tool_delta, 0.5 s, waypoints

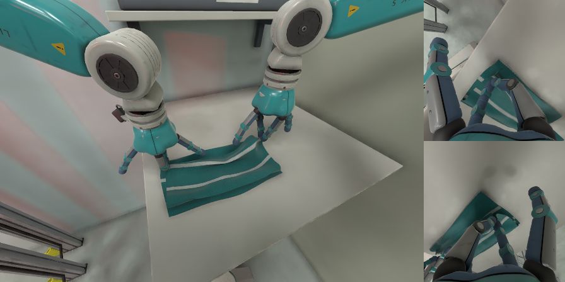R 130 229 276, 0 100 0, 33 0 -94, 0, tips 0 -5 125, 76 0 121, 0 5 127, -75 0 122. L -108 261 212, -2 100 6, -29 -6 95, 0, tips 0 2 121, 90 0 113, 0 -7 125, -90 0 114. Base. Head -6 42. Camera 296, 0 67 74, 100 0 0

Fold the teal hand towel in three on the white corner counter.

R500500500t500532474i500500500m500455459r500500500 L497500502500500500530t500520502i506500495m500485499r496500497 B500500500
